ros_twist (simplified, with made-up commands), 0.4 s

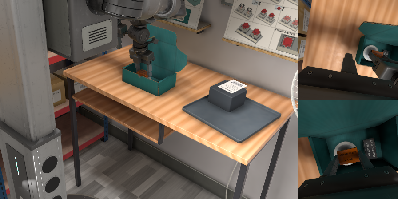R 538 40 860, 24 1 -97, 2 -100 0, 59. L 521 187 952, 26 0 -97, 2 -100 0, 0. Base. Camera -614 -887 1584, 68 52 -51, 63 -77 5

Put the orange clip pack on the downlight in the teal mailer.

right_twist: {linear: {x: 0.000, y: -0.001, z: -0.042}, angular: {x: -0.01, y: 0.00, z: 0.00}}
right_gripper: {position: 0.073}
left_twist: {linear: {x: 0.000, y: 0.000, z: 0.000}, angular: {x: 0.00, y: 0.00, z: 0.00}}
left_gripper: {position: 0.000}
cmd_vel: {linear: {x: 0.000, y: 0.000}, angular: {z: 0.000}}
